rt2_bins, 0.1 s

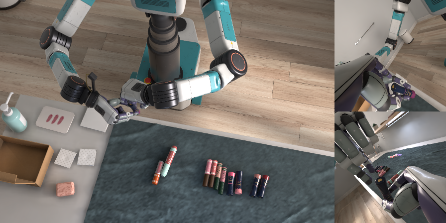R 562 32 106, -45 79 -42, 88 48 -3, 1, tips 15 31 122, 16 60 122, 7 33 70, -8 29 64, -17 31 56. L 559 42 182, 1 -18 -98, 44 88 -16, 26, tips 15 -15 122, 15 -77 123, 6 -36 86, -9 -31 77, -18 -32 70. Camera 1155 315 1326, -44 -12 -89, -21 98 -3

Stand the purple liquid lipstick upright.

0 127 126 127 122 123 131 255 128 128 128 128 128 128 128 128 128 128 128 128 128 128 128 127 124 129 135 128 117 176 128 128 128 128 128 128 128 128 128 128 128 128 128 128 128
